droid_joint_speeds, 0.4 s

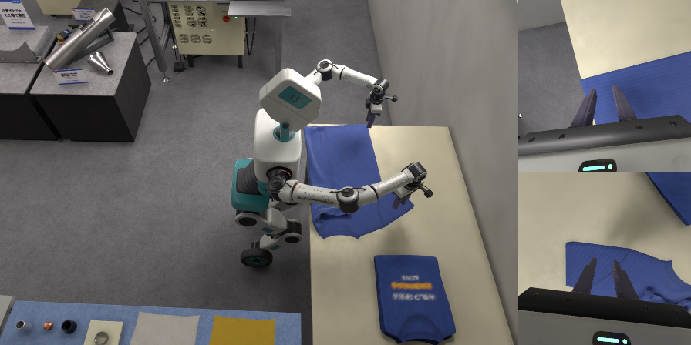R joints 110 24 -105 51 -72 97 -98, 601 -239 908, 0 0 -100, -83 -56 0, 36. L joints 111 41 -98 79 -76 98 36, 529 263 901, 0 1 -100, -4 -100 -1, 37. Torso joints 204. Base. Camera 24 -1128 2446, -4 56 -83, 100 3 -2

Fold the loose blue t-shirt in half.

[-0.08, -0.14, -0.04, -0.06, -0.15, -0.16, -0.17, 0.68, -0.06, 0.07, -0.03, 0.02, -0.05, -0.07, 0.00, 0.68, 0.000, 0.001, 0.000, 0.000]
